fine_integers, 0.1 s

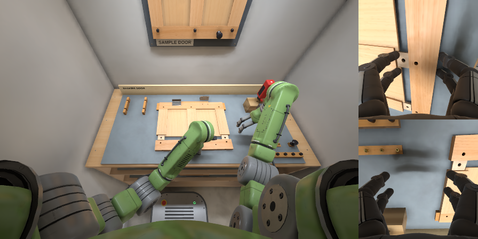R 454 -378 102, 0 0 -100, -1 100 0, 105, tips 19 -61 147, 18 60 147, -18 61 147, -18 -61 147. L 399 -81 39, 26 -1 -97, -97 0 -26, 70, tips 19 44 147, 18 -43 146, -18 -43 147, -18 44 146. Base. Head 0 56. Camera 103 -1 706, 56 0 -83, 0 -100 0
45407,-37807,10244,100,-31413,-25,10549,1852,-6104,14689,1842,6045,14660,-1842,6069,14671,-1842,-6060,14679,39908,-8107,3928,-20787,20900,-2795,7034,1850,4371,14690,1842,-4262,14647,-1842,-4279,14655,-1842,4435,14615,0,0,0,-16,9775

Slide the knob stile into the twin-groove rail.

45407,-37841,10227,100,-31407,-32,10601,1853,-6110,14688,1842,6078,14654,-1842,6081,14667,-1842,-6094,14673,41116,-8102,3967,-20777,20886,-2837,6892,1850,4204,14641,1842,-4235,14648,-1842,-4304,14646,-1842,4172,14716,5,-3,-3,-18,9773
